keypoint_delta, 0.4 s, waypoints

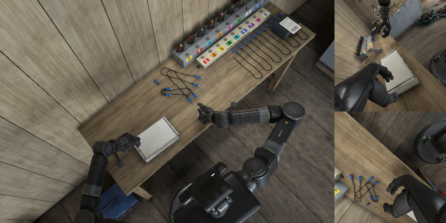R 62 1332 577, -63 27 73, 18 96 -20, 30, tips 15 24 124, 23 69 125, 6 70 125, -10 40 66, -22 39 59. L -295 1338 363, 0 100 0, -78 0 -63, 36, tips 15 -21 125, 23 -72 125, 6 -73 125, -10 -40 66, -22 -39 60. Base. Camera 1484, -8 92 39, 100 9 0

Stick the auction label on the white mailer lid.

R501500501500505498498496500t500500500i500500500m500500500r499500499l500500500 L501500500503500503495500498t500501500i500501500m500500500r499500500l500500501 B500464499
